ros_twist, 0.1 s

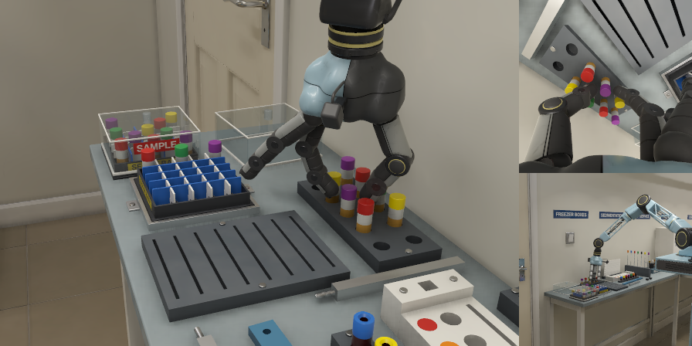R 808 32 60, 10 9 -99, -67 74 0, 27, tips 0 -26 176, 30 124 157, 0 24 178, -30 124 158. Camera 439 -536 370, 36 84 -41, 92 -39 1

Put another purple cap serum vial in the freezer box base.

twist: {linear: {x: -0.007, y: -0.006, z: 0.008}, angular: {x: 0.00, y: 0.00, z: 0.00}}
gripper: {position: 0.018}
thumb: {thumb_x: 0.000, thumb_y: 0.010, thumb_z: 0.000}
index: {index_x: 0.000, index_y: 0.000, index_z: 0.000}
middle: {middle_x: 0.000, middle_y: -0.010, middle_z: 0.000}
ring: {ring_x: 0.000, ring_y: 0.000, ring_z: 0.000}
